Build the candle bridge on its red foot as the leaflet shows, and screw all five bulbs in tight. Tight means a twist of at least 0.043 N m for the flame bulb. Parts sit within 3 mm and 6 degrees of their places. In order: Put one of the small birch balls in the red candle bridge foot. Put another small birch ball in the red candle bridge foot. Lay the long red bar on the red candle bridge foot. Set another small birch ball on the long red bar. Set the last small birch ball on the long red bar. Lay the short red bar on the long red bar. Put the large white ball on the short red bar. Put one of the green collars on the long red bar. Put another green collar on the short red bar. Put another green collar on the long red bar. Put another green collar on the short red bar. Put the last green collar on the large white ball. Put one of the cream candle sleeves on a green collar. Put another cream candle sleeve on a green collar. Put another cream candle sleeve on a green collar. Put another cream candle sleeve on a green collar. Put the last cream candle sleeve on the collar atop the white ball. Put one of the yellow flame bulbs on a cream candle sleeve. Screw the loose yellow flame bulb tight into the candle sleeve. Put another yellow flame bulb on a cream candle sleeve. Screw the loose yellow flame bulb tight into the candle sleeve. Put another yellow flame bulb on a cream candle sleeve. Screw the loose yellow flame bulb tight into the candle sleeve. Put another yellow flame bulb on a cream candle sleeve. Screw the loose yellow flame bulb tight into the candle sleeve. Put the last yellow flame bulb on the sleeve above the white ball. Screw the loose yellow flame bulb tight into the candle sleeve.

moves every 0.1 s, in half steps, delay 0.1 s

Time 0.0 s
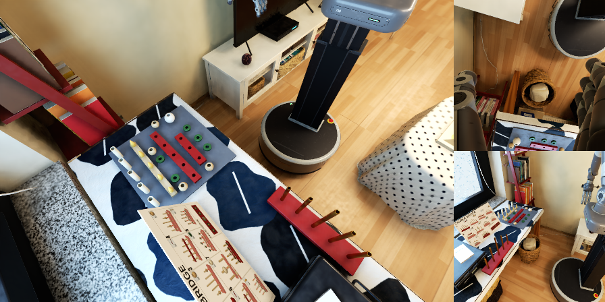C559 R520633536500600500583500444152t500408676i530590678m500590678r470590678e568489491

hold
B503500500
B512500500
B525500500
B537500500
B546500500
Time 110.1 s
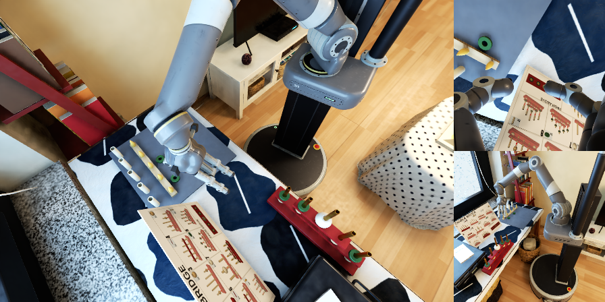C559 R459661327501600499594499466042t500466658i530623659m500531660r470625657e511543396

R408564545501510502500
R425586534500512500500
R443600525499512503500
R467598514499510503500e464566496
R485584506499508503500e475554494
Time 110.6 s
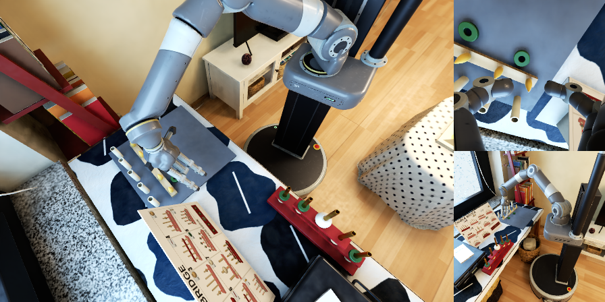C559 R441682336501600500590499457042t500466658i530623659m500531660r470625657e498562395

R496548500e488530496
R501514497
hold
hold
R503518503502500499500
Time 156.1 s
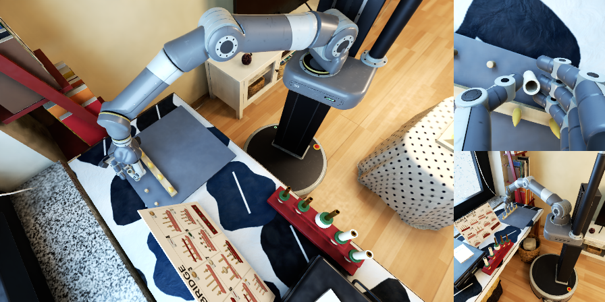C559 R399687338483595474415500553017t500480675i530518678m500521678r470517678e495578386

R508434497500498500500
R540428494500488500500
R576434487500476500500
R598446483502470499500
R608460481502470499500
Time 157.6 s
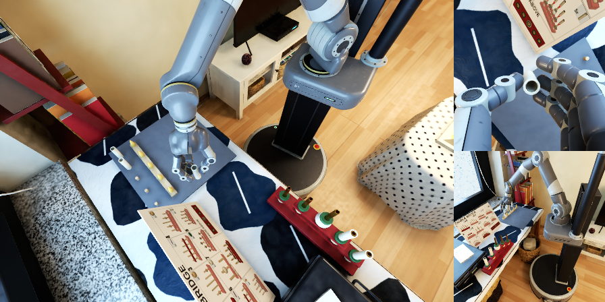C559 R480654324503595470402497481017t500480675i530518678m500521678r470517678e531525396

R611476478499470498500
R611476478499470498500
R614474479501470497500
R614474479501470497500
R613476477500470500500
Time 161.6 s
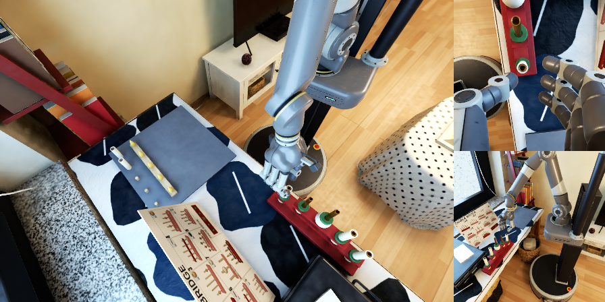C559 R539650315512595472415496448034t500470676i530527678m500528679r470528678e556512396

R390466526501532497500
R383492530501532497500
R381508529500532500500
R381518529500532500500
R383520528500532500500
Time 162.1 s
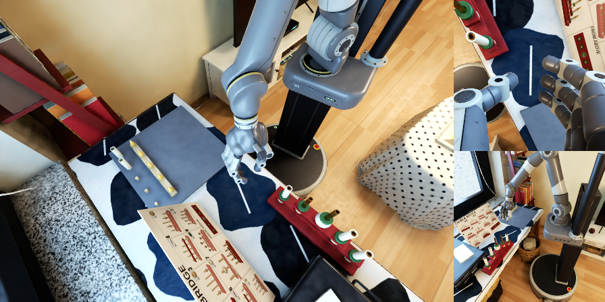C559 R507648322505595470403498476034t500470676i530527678m500528679r470528678e549514398

R384520528500532500500e446524499
R383520528501532502500
R383522530501532502500
R384522528500532500500
R384520528498532501500
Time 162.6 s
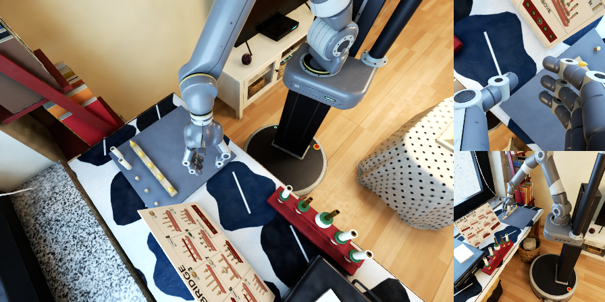C559 R474654330497595470400499506034t500470676i530527678m500528679r470528678e534522397

R383520528499532503500
R383520528501532502500
R384520526500532500500
R384520526498532501500
R384520528499532503500
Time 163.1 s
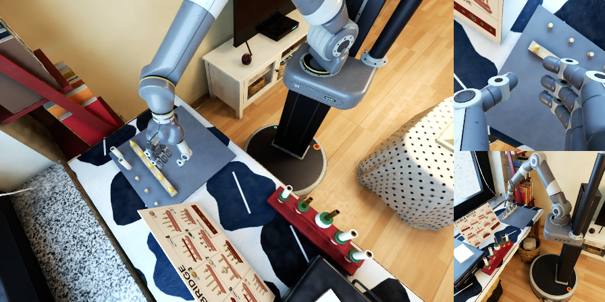C559 R438661339488595472408500539034t500470676i530527678m500528679r470528678e519535393

R384520528501532502500
R384520526501532502500
R384522526499532503500
R384522526499532503500
R388524526499530503500
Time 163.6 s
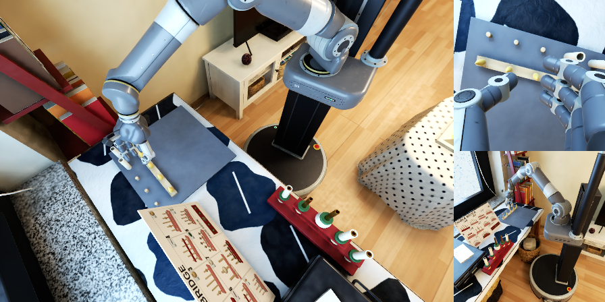C559 R409666346482595477422500563034t500470676i530527678m500528679r470528678e505554388

R395526522499530503500
R409534519499528503500
R425540515499524503500
R455530510499514503500
hold
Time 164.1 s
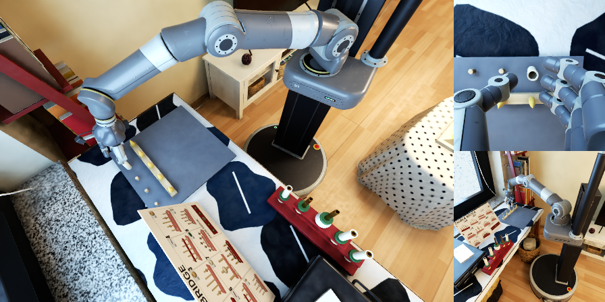C559 R386675351477595481438501579034t500470676i530527678m500528679r470528678e494580387

hold
hold
hold
hold
R502542499501502502500
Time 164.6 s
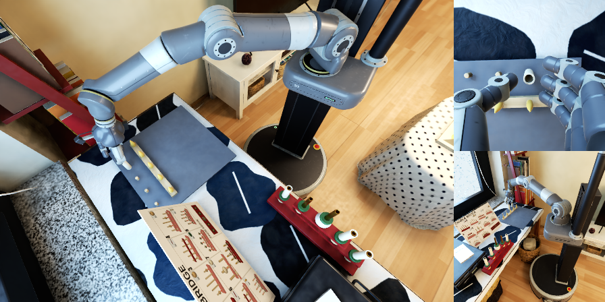C559 R386675351476595481438500579034t500470676i530527678m500528679r470528678e494579387

R503580501
R503576501
R500540500t500504500i500497500m500495499r500496500
R502516499t500512500i500489500m500487499r500489500
R500508500t500512500m500488500r500489501
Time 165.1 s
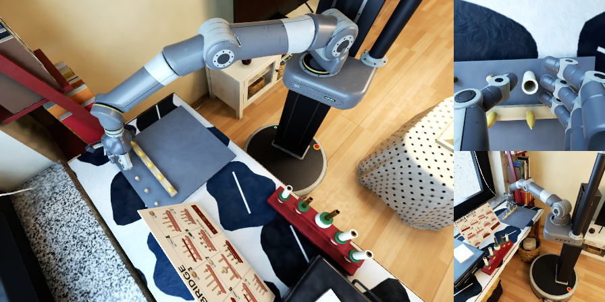C559 R387689351475595481439500579025t500474676i530524678m500523678r470524678e493587387

Rt500502499i500501500m500499500r500499500
Rt500502499i500502500m500500499r500501499
Rt500501499i500502500m500499499
Rt500504499i500497500m500495499r500498500
R500498500
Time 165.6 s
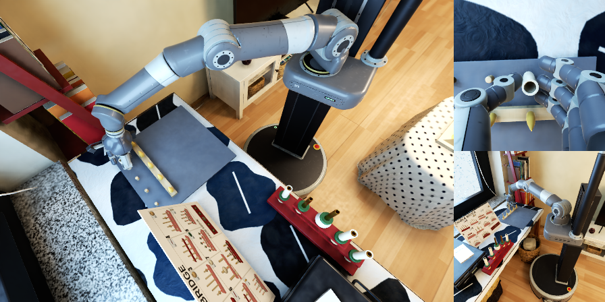C559 R386689351475595481439500579018t500479676i530521678m500520678r470520678e493587387

R500488500
R500474500
R502452499
R508434499500498500500
R534430489500488500500e520420508
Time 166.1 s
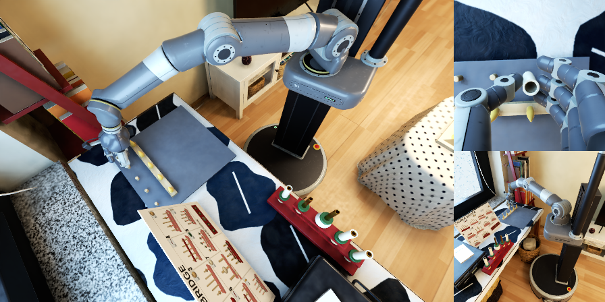C559 R387680351475595481438499579017t500479676i530519678m500520678r470518678e495580387

R565436480502478499500
R587446475502472499500
R603456468499468498500
R612466467501468497500
R612468467501468497500
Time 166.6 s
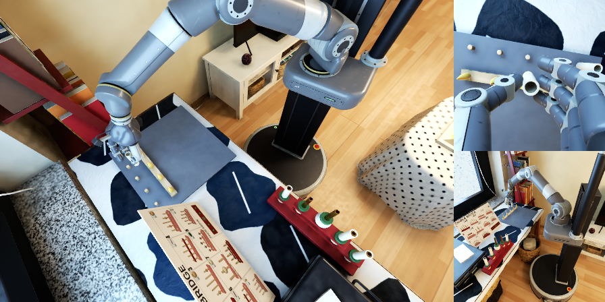C559 R411666344480595475420499560017t500479676i530519678m500520678r470518678e506552389

R613470465501468497500
R613472465501468497500
R613472465501466497500
R613472465501466497500
R613472465499468498500
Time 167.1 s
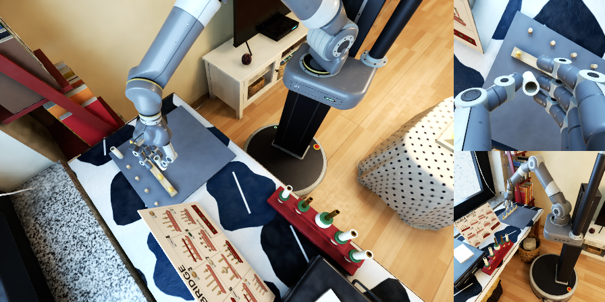C559 R442658334488595471406498533017t500479676i530519678m500520678r470518678e521534392

R615472464499468498500
R613472465502468499500
R613472465501468497500
R613472465501468497500
R613472465501468497500
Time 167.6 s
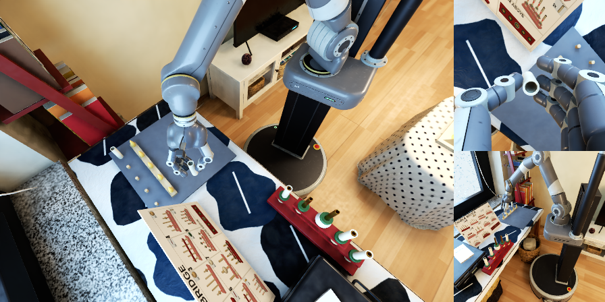C559 R474650325497595469400497503017t500479676i530519678m500520678r470518678e536522395

R615472464499466498500
R613474465499466498500e541476513
R611472466502468499500e540478509
R610472464502468499500e543480506
R612472463499468498500
